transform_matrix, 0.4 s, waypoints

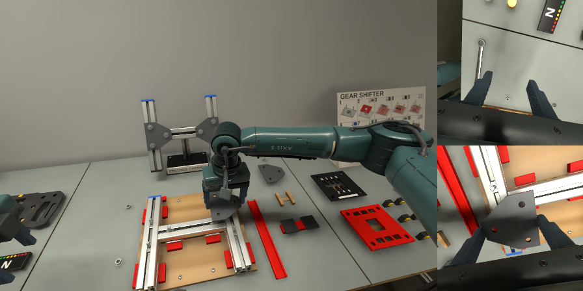R 438 -95 946, 0 0 -100, 1 100 0, 86. L 349 336 993, 0 0 -100, 100 0 0, 58. Base. Camera 115 -16 1381, 79 -15 -59, -18 -98 0
right matrix: -1.000 0.008 0.000 0.438 0.008 1.000 -0.002 -0.095 0.000 -0.002 -1.000 0.946; gripper: 0.086
left matrix: 0.001 1.000 0.001 0.349 1.000 -0.001 0.003 0.336 0.003 0.001 -1.000 0.993; gripper: 0.058
base: 0.000 0.000 0.000

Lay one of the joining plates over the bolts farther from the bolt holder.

right matrix: -1.000 0.000 -0.001 0.418 0.000 1.000 -0.002 0.027 0.001 -0.002 -1.000 0.949; gripper: 0.077
left matrix: 0.001 1.000 0.001 0.349 1.000 -0.001 0.002 0.335 0.002 0.001 -1.000 0.993
